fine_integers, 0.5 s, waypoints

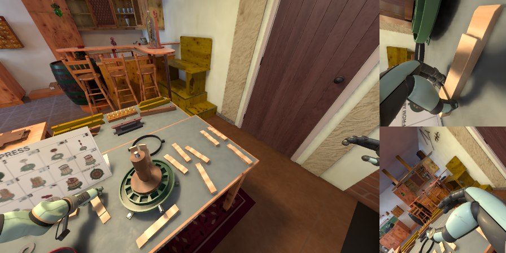R 338 -423 389, 21 98 3, 98 -21 -1, 42, tips 13 12 105, 20 67 105, 6 67 105. L 386 433 16, 32 37 -87, -76 65 -1, 29, tips 13 -17 105, 20 -58 106, 5 -60 105. Base. Head 0 32. Camera 132 -13 629, 78 0 -62, 0 -100 -1
33777,-42312,38913,-13496,-10716,-13721,4226,1283,1190,10456,1995,6680,10548,555,6672,10531,38583,43258,1631,-11131,24155,2845,2927,1290,-1681,10466,1965,-5755,10635,536,-5981,10543,0,0,0,-20,5597

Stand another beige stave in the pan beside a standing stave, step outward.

33787,-42250,38944,-13496,-10713,-13722,4241,1272,1142,10457,1990,6674,10547,549,6591,10529,38457,43378,1281,-11124,24193,2923,1017,1477,-4105,9776,1836,-4337,10176,536,-4983,10196,0,5,-2,-48,5599
